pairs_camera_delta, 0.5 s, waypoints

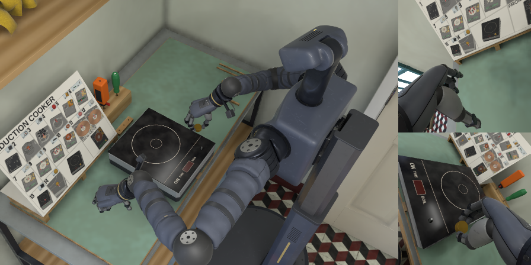R -4 -23 1661, -8 61 79, -99 6 -15, 22, tips 15 27 124, 24 64 125, 6 65 125, -11 43 56, -22 42 50. L -287 236 1425, -8 61 79, 99 16 -2, 71, tips 15 12 123, 16 -104 124, 6 -44 74, -10 -40 66, -21 -39 59. Base. Camera 2253, 8 -61 -79

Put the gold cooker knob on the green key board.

R: position x=+12 y=+48 z=-14 rotation rx=+0.2 ry=-3.1 rz=-4.0 grip=-15 thumb thumb_x=+1 thumb_y=+14 thumb_z=-4 index index_x=-1 index_y=-6 index_z=-2 middle middle_x=+0 middle_y=-8 middle_z=-3 ring ring_x=+0 ring_y=+0 ring_z=+0 little little_x=+0 little_y=+0 little_z=+0 | L: position x=+0 y=+0 z=+0 grip=+1 thumb thumb_x=+0 thumb_y=+0 thumb_z=+0 index index_x=+0 index_y=-1 index_z=+0 middle middle_x=+0 middle_y=+0 middle_z=+0 ring ring_x=+0 ring_y=+0 ring_z=-1 little little_x=+1 little_y=+0 little_z=+0 | base forward=+0 left=+0 turn_left=+0.0
